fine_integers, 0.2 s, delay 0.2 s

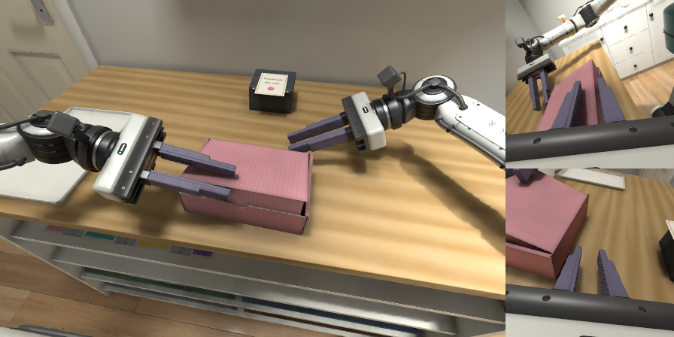R 543 -11 40, -10 88 -47, 99 11 0, 29. L 364 96 102, 4 -97 -23, -96 3 -28, 29. Base. Head 10 48. Camera 148 14 383, 66 12 -74, 17 -98 0
54261,-1132,4047,-14559,-16281,-8752,2886,36370,9597,10218,12383,-16045,13029,2870,0,0,0,1742,8361

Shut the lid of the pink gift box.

54302,-1134,4092,-14557,-16277,-8763,2886,36349,9590,9862,13667,-13955,10521,2859,0,3,3,1718,8332
